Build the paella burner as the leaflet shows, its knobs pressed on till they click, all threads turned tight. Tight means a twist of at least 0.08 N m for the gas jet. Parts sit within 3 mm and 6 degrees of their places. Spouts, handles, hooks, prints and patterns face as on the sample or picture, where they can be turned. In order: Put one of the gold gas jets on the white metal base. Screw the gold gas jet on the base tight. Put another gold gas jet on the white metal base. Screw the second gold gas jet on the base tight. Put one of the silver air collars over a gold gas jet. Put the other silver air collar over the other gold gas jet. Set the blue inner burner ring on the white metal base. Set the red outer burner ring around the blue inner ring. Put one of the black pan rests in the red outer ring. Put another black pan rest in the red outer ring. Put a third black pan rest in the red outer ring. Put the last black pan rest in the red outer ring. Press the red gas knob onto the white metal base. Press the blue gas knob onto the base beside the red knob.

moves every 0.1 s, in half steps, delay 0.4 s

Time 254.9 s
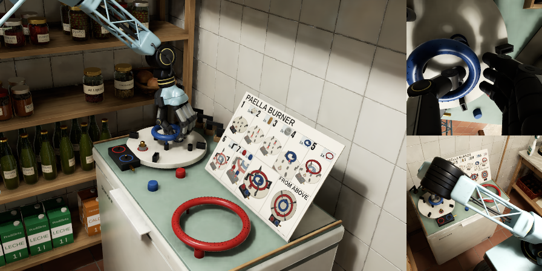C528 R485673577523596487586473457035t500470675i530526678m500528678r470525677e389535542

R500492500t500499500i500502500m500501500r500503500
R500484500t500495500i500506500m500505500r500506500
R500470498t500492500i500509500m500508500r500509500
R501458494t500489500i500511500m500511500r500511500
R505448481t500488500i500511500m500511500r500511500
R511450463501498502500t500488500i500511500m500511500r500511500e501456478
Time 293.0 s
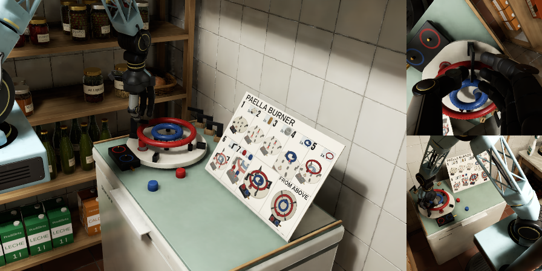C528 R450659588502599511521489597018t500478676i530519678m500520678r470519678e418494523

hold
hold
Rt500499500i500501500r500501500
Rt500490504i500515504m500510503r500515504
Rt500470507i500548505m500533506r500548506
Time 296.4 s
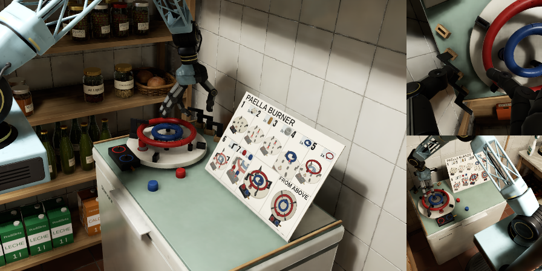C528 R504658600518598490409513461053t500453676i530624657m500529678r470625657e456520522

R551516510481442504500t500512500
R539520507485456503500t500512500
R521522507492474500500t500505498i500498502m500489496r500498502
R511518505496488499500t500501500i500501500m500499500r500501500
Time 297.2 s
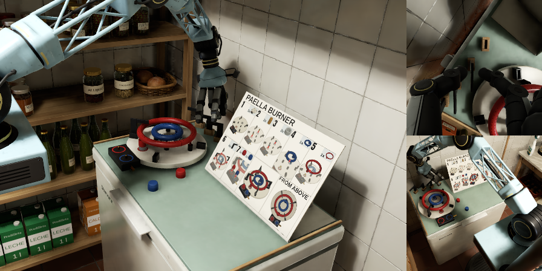C528 R524663604524595482460493408016t500475675i530624657m500515676r470624657e467538525

Rt500498502r500504496
R500502500m500513505r500505496
R500504500r500505496
R498514500r500503497
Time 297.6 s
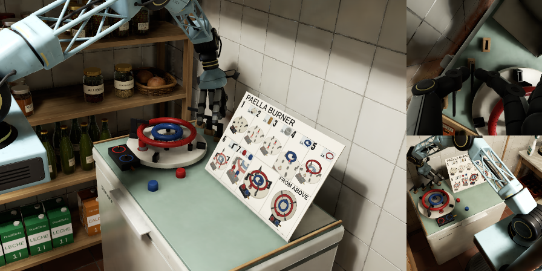C528 R524664604524595482460493408000t500483673i530622660m500507673r470619662e467538525

R498524501r500501499
R498534501r500501499
R498536500r500503497
R499532498r500503497
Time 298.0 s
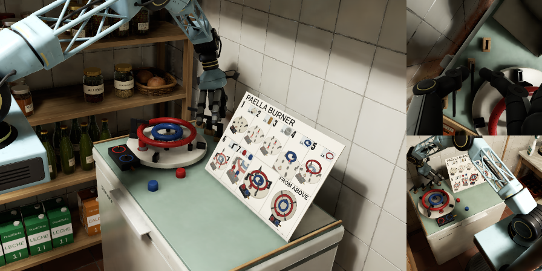C528 R524665604524595482460493408017t500479676i530624657m500519678r470624658e467539526

R500520498
R502508500
R500502500
hold
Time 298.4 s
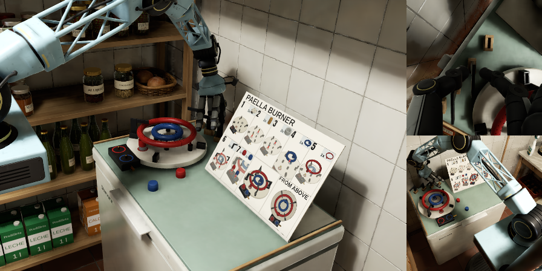C528 R523672604524595482460493408017t500479676i530624657m500519678r470623659e468543527

hold
hold
Rt500502500m500498500r500502498
Rt500505500m500495500
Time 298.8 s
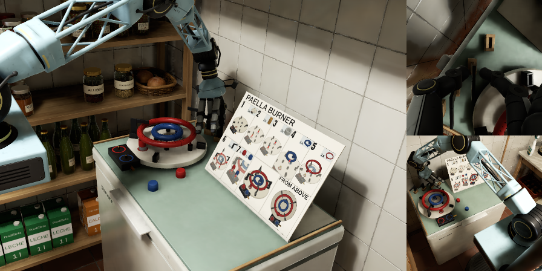C528 R523673604524595482460493408017t500479676i530624657m500519678r470623659e468544527

Rm500495500
Rt500505500m500495500
Rt500505500m500495500
Rt500505500m500495500
Rt500505500m500494500
Rt500502499i500499500m500495498r500502498
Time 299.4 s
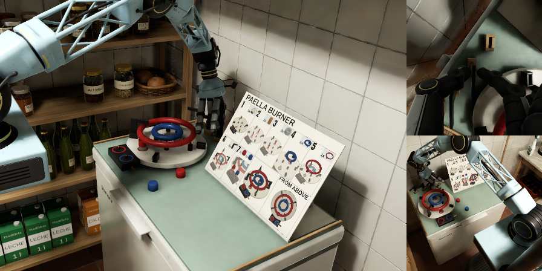C528 R523673604524595482460493408008t500483676i530624657m500514678r470622660e468543527

Rt500506497i500496503m500488494r500499500
Rt500510495i500493506m500483491r500495504
Rt500511495i500492506m500483492r500493505
Rt500512495i500492506m500483492r500494504
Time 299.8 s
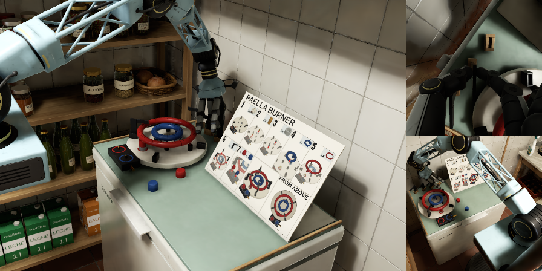C528 R523673604524595482460493408002t500486677i530624658m500512679r470622660e468543527

Ri500492506r500497502
Ri500492505r500499500
Ri500492505
Ri500492505
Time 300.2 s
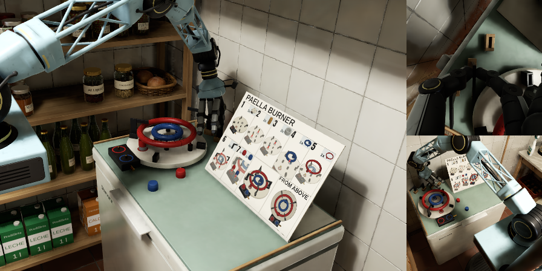C528 R523673604524595482460493408000t500487676i530615664m500510678r470609669e468544527

R500496500i500492505
R500490500i500492504r500505497
R500478500i500493503
R500464500i500494503
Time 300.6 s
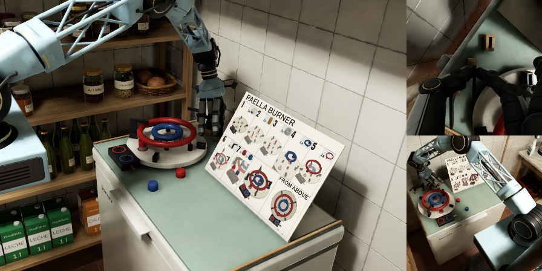C528 R523673604524595482460493408000t500487676i530606671m500510678r470603674e468544527

R500448500
R500436500
R499424498500502500500
R497414495502504500500
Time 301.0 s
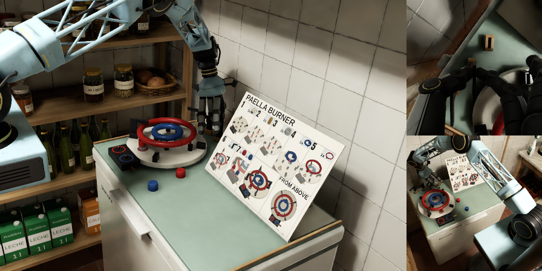C528 R523670604524595482460493408000t500487676i530597675m500510678r470607671e467541527

R487416485501510502500
R474428471503520503500
R457448455503534503500
R441470437505548503500
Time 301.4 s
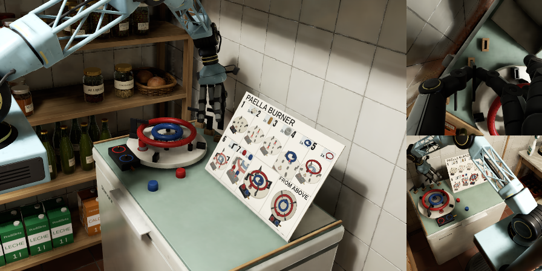C528 R523653604524596483459494409000t500487676i530595677m500510678r470607671e466533523

R428486423505558505500
R423496418504562507500
R421498418503564507500
R421500418501564504500
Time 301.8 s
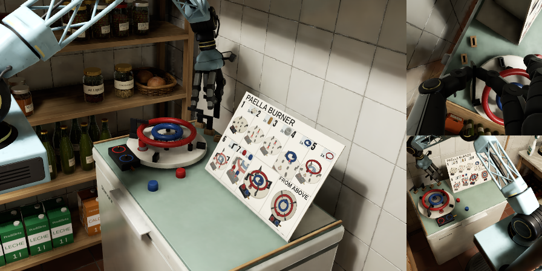C528 R515644596519596481441496419000t500487676i530595677m500510678r470607671e462520517

R419500415499564504500
R420500413497564505500
R421500416495566505500e467454476
R423502416493566504500
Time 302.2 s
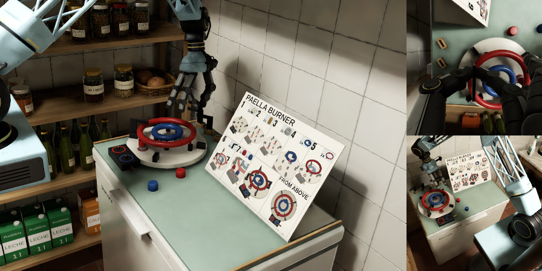C528 R500644580508597479413496451000t500487676i530595677m500510678r470607671e457507509

R425510425491560502500
R435524434491550502500
R452542450493536503500
R470558468495524503500
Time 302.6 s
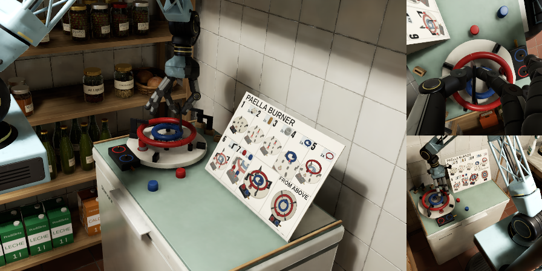C528 R484644563496597476400494494000t500487676i530595677m500510678r470607671e450497504

R485558484498512501500
R495546495
R499526498
hold
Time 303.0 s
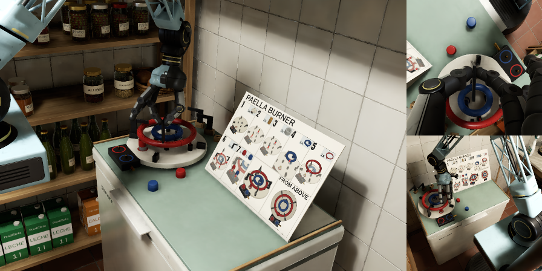C528 R473651552488596474403494521000t500487676i530595677m500510678r470607671e449496503

R500502500500500500500
hold
hold
hold
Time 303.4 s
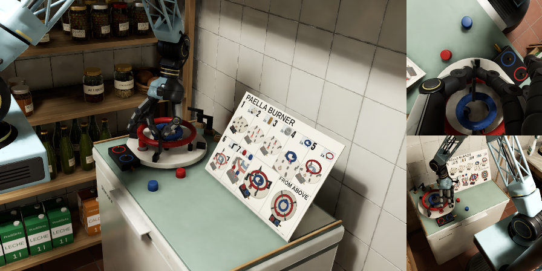C528 R473658551487596473403494523000t500487676i530595677m500510678r470607671e451500506

hold
R496498501
R491498502501500502500
R485500503503502503500
R483502502503502503500
R485504503
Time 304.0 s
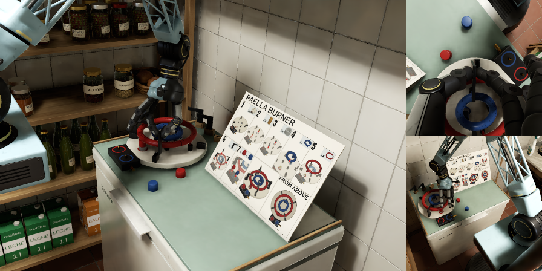C528 R472658551487595473403494523000t500487676i530595677m500510678r470607671e451500506

R491506504501500502500
R498510501
R500512500
R500510500
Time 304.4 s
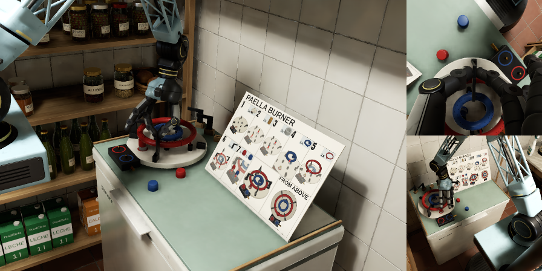C528 R470658552486596475403492524000t500487676i530595677m500510678r470607671e451500506

R500508500
hold
hold
hold
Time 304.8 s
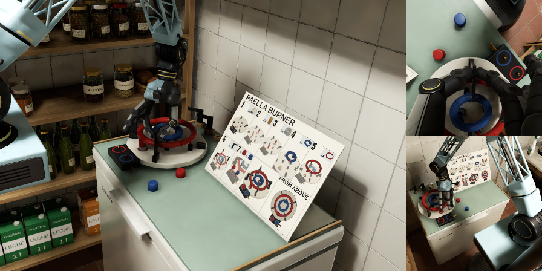C528 R469660552485596475403491524000t500487676i530595677m500510678r470607671e452501506

hold
R500504500
R500510500
R500518500
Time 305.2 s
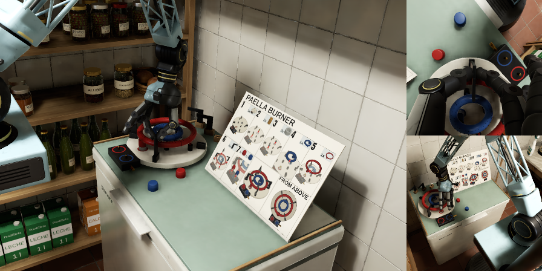C528 R469661552485596475403491524000t500487676i530595677m500510678r470607671e452501507

R500518500
R500514500
R500508500
hold
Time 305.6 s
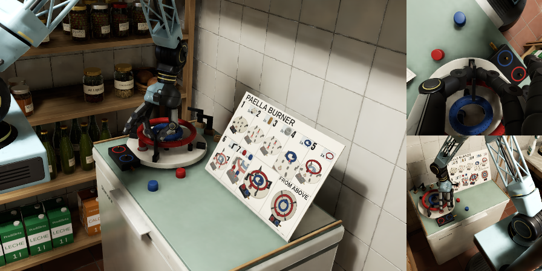C528 R469664552485596475403491524000t500487676i530595677m500510678r470607671e453503507

hold
hold
R498500500t500509496m500487494
Rt500503499m500496499
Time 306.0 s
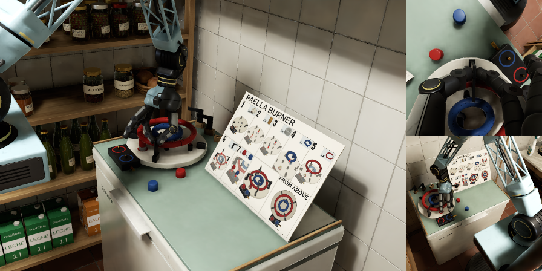C528 R469666552485596475403491524000t500487676i530595677m500510678r470607671e454504509

Rt500499500m500501500
hold
R500500498t500499500
Rt500499500m500500499
Rt500497500m500502500
Rt500493500i500510495m500507500r500506496
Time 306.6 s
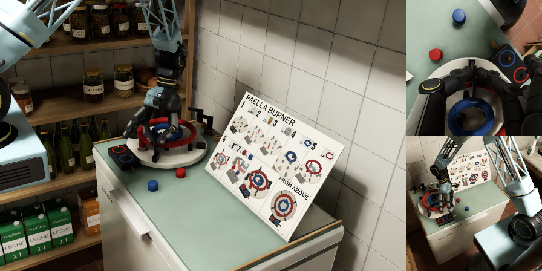C528 R469666552485596475403491524004t500486676i530595677m500513679r470607671e454504509

Rt500493500i500517491m500507500r500507495
Rt500496500i500519489m500505500
Ri500516489m500502500r500506496
Ri500511491r500505496
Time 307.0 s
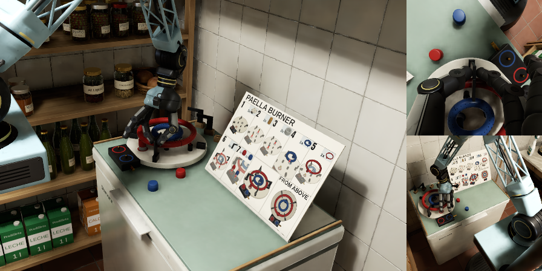C528 R469666552485596475403491524007t500484676i530595676m500514678r470608671e454504508

Ri500509492r500506495
Ri500506495r500509493
Ri500504497r500508493
hold
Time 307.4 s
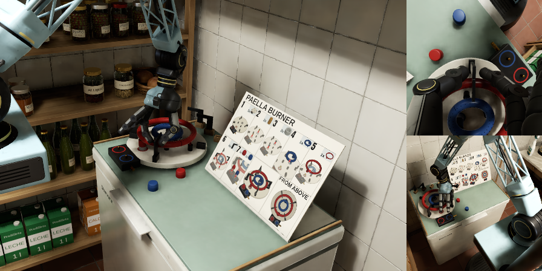C528 R469666552485596475403491524018t500479676i530616664m500520678r470614666e454504508

hold
R500494500r500503497
R500486500
R501474502500504498500
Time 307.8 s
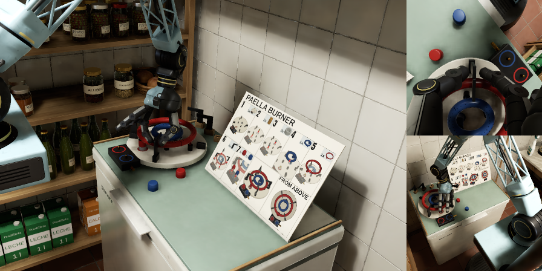C528 R469666552485596475403491524018t500479676i530624657m500520678r470623659e454504508

R503464505501510494500r500504496
R507462512505526489500i500500499
R514468520508542483500
R522478528512562476500i500501499
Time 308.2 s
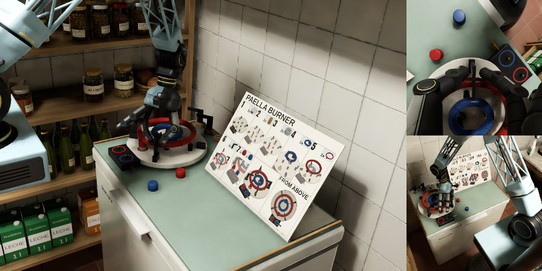C528 R469664552485596475403491524018t500479676i530624657m500520678r470622659e453502507

R525488535517578473500
R524492538520588474500e447476514
R526494539524590477500e449480517
R528494539527590480500e453484516
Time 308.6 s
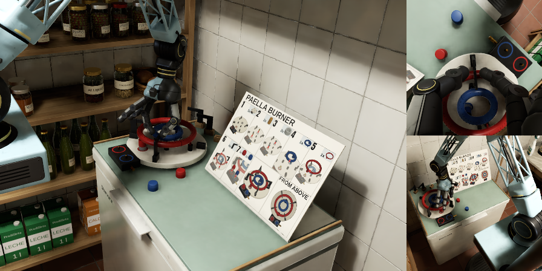C528 R472657556490598484413500550018t500479676i530624657m500520678r470622659e446496506

R528496539530590485500e462488514
R530496540533590489500
R530496540534590494500
R529496542533590500500
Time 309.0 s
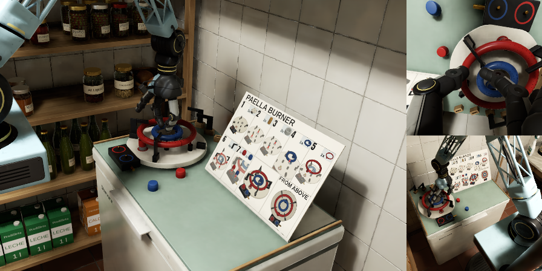C528 R476656564500600499452501588018t500479676i530625657m500520678r470622659e437492509

R529498542530592505500
R531500544526594512500
R532500547525594518500
R534500549522596522500
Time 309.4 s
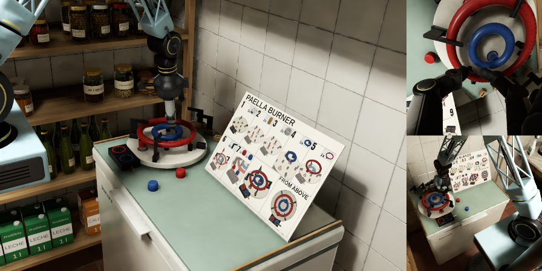C528 R483655572512598517512482598018t500479676i530625657m500520678r470622659e432491511

R534500547519596523500
R531500550519596525500
R534500549518596527500
R536502547516596528500
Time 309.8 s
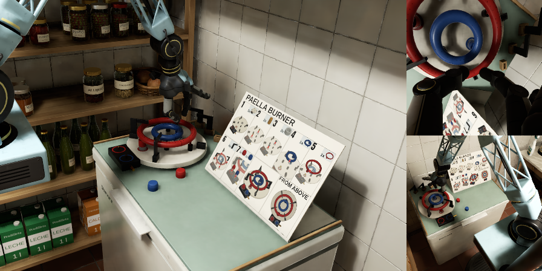C528 R489655581516596524570472565018t500479676i530625657m500520678r470622659e430495518

R534504547514594530500
R530508546507588532500
R531510542502582535500e487570563
R530512540498576534500
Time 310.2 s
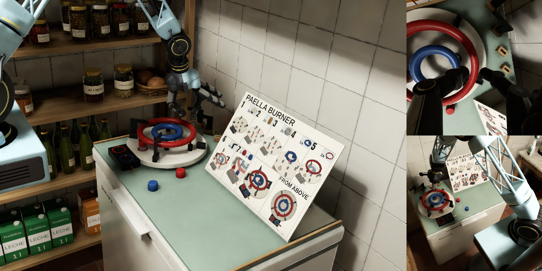C528 R497655592515596525599486494018t500479676i530625657m500520678r470622659e425503529

R528512539494574534500
R528512537490572533500
R529514535489572530500
R529516535487572530500
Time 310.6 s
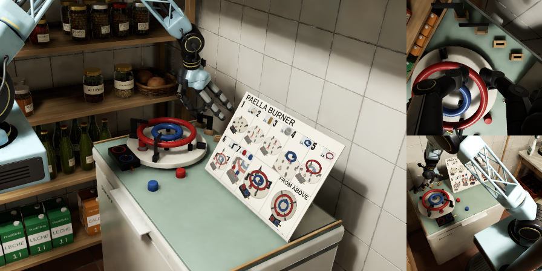C528 R502657600506598521583507445018t500479676i530625657m500520678r470622659e422516541

R527514535485572529500
R529512534483570527500
R527514535482568525500
R527514535478568524500
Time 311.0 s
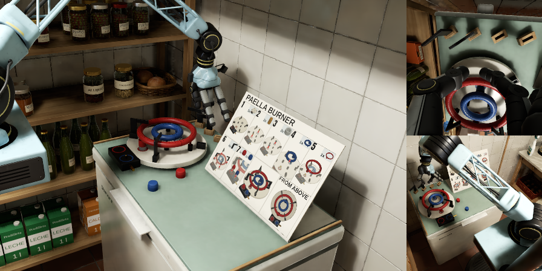C528 R507659608493599514543515411018t500479676i530625657m500520678r470622659e427532549

R523514532478564522500
R519512523484548517500
R513506515489530510500
R504502507497514505500
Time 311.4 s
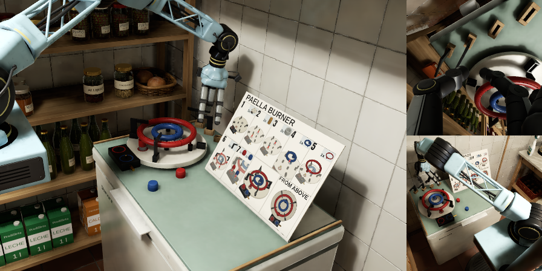C528 R512662614480598507494506400018t500479676i530625657m500520678r470622659e438551552

R501500502
hold
hold
R500500500500500500500
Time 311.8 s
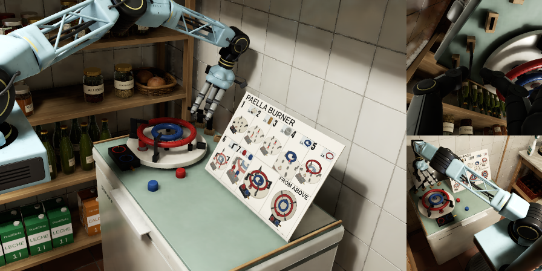C528 R515663619472596503465492407018t500479676i530625657m500520678r470622659e446562551

hold
hold
R502504499
R502510499
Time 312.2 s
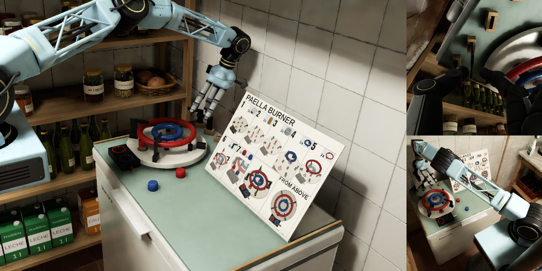C528 R515664619472596504464493407018t500479676i530625657m500520678r470622659e446562551

R504522499e501522504
R504530501
R502536500
R500534500
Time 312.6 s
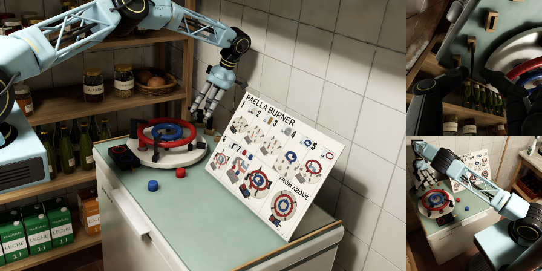C528 R515665619472596503464493407018t500479676i530625657m500520678r470622659e447563551

R500524498
R500512500
R500504500
hold
